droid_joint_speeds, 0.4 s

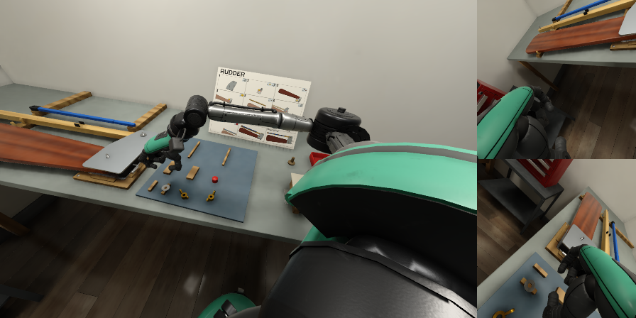R joints 76 67 -70 117 78 -55 6, 492 -169 78, 3 1 -100, 73 69 3, 19, tips 17 23 106, 17 71 108, 6 43 74, -10 41 66, -21 39 59. L joints 94 74 -77 120 67 -72 48, 505 266 151, 0 -1 -100, -100 1 0, 28, tips 16 -17 107, 16 -76 108, 6 -43 74, -10 -40 66, -22 -39 60. Torso joints 239. Base. Head -46 36. Camera 118 -62 438, 48 -58 -66, -71 -70 9

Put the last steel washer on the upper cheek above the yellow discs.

[-0.08, 0.02, -0.05, 0.12, -0.20, 0.05, 0.17, 0.80, 0.000, 0.000, 0.000, 0.000, 0.000, 0.000, 0.000, 0.000, 0.000, 0.000, 0.000, 0.000, 0.000, 0.000, 0.000, 0.00, 0.00, 0.00, 0.00, 0.00, 0.00, 0.00, 0.71, 0.000, 0.000, 0.000, 0.000, 0.000, 0.000, 0.000, 0.000, 0.000, 0.000, 0.000, 0.000, 0.000, 0.000, 0.000, 0.000, 0.000, 0.000, 0.000, 0.00, 0.00]
